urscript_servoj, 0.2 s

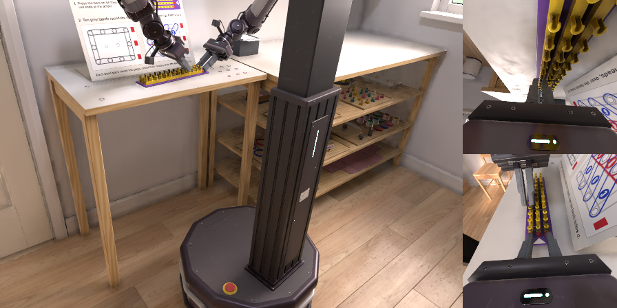R joints 28 14 -2 18 -77 -19 132, 431 -121 820, 0 82 -57, 100 0 1, 27. L joints 44 27 -93 71 -28 7 29, 407 -23 839, 0 -67 -74, 100 0 1, 7. Torso joints 923. Base. Camera -565 760 1216, 58 -63 -51, -71 -70 7
servoj([0.4824, 0.2376, -0.0279, 0.3177, -1.3423, -0.3247, 2.2967]) # right
rq_move(192) # right
servoj([0.7640, 0.4714, -1.6275, 1.2402, -0.4847, 0.1157, 0.5139]) # left
rq_move(239) # left
set_torso([0.923])
set_base([0.000, 0.000, 0.0000])

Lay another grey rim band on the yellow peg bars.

servoj([0.4767, 0.2331, -0.0383, 0.3109, -1.3087, -0.3341, 2.2863]) # right
servoj([0.7731, 0.4875, -1.6188, 1.2679, -0.5034, 0.1124, 0.5276]) # left
rq_move(223) # left
set_torso([0.922])
set_base([0.000, 0.000, -0.0001])
